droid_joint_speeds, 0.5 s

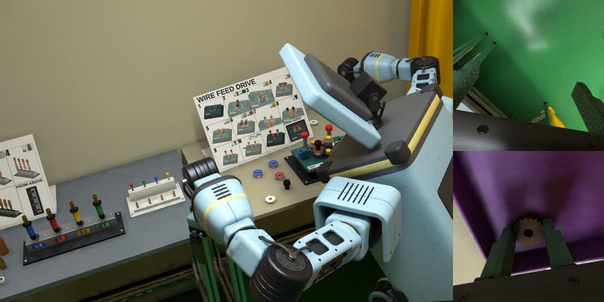R joints 132 85 -110 81 -88 82 31, 432 -632 20, 0 0 -100, -57 -82 0, 33. L joints 27 109 25 116 117 -100 33, 373 421 248, 0 0 -100, 0 100 0, 110. Torso joints 359. Base. Camera -249 1123 1118, 51 -67 -54, -84 -53 -14

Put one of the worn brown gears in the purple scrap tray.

[-0.02, -0.01, -0.01, -0.01, 0.01, -0.02, 0.00, 0.56, 0.00, 0.00, 0.00, 0.00, 0.00, 0.00, 0.00, 0.00, 0.000, 0.000, 0.000, 0.000]
